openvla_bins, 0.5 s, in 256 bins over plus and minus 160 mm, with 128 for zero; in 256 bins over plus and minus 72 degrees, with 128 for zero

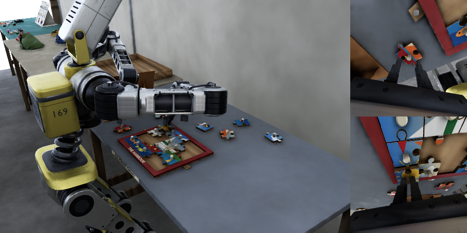R -36 26 1407, -29 62 73, -76 32 -57, 10. L -231 11 1433, -21 84 50, -32 43 -85, 34. Base. Camera 1486, -4 -90 -44

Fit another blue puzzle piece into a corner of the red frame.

128 130 130 128 127 128 0 129 143 135 129 128 127 79 128 128 128
